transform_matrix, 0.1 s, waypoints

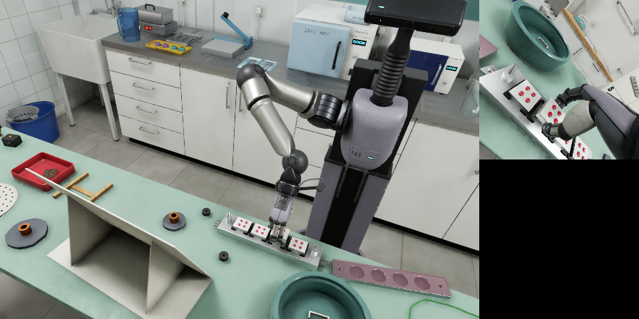R 469 -152 62, 0 0 -100, 100 2 0, 35, tips 13 14 104, 20 61 105, 6 61 106, -8 35 47. Base. Camera 1069 -37 765, -73 -31 -61, -42 91 5
matrix: -0.019 1.000 -0.001 0.469 1.000 0.019 0.004 -0.152 0.004 -0.001 -1.000 0.062; gripper: 0.035; thumb: 0.013 0.014 0.104; index: 0.020 0.061 0.105; middle: 0.006 0.061 0.106; ring: -0.008 0.035 0.047
base: 0.000 0.000 0.000

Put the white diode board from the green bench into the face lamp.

matrix: -0.043 0.999 -0.002 0.469 0.999 0.043 0.004 -0.152 0.004 -0.002 -1.000 0.044; gripper: 0.020; thumb: 0.013 0.031 0.101; index: 0.019 0.053 0.103; middle: 0.005 0.053 0.102; ring: -0.008 0.035 0.048
